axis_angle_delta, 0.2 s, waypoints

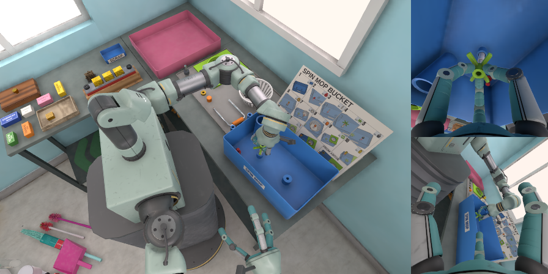R 263 -252 291, -1 100 -7, 93 4 38, 142, tips 0 -82 147, 71 41 147, -71 41 147. L 477 33 111, 1 13 -99, -19 -97 -13, 18, tips 0 15 146, 15 -9 146, -16 -9 146. Base. Camera 161 -353 984, 10 50 -86, 95 -31 -8

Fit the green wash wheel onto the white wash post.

right position: 0.0 0.1 0.0; rotation: -0.91 -0.39 0.13 0.1
left position: 0.0 0.0 -0.9; rotation: -0.84 -0.53 0.13 0.1; gripper: 0.3; thumb: 0.0 -1.1 -0.5; index: -1.8 1.2 -1.2; middle: 1.9 1.1 -1.2
base: 0.0 0.0 0.0
